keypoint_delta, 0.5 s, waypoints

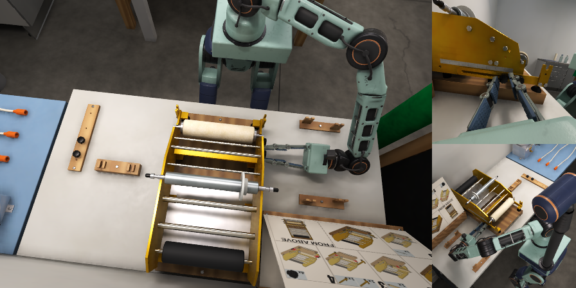R 187 795 243, -100 0 9, 8 -39 92, 28. Base. Camera 871, 1 94 33, 100 -1 0

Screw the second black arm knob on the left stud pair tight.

R499500500504534546496466455 B500500500
